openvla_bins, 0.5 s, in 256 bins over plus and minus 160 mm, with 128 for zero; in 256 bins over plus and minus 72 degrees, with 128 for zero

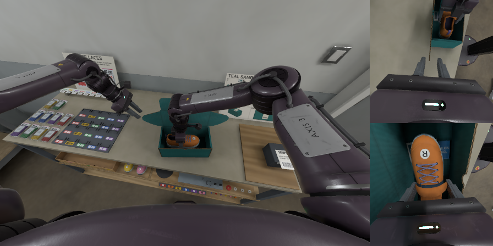R -22 95 694, 0 59 81, 1 81 -59, 74. L -236 -48 626, 49 53 69, 0 79 -61, 30. Base. Head 0 52. Camera 1550, 0 -61 -79

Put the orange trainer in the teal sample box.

128 146 151 128 128 128 207 128 128 128 128 128 128 69 128 128 128 128 128
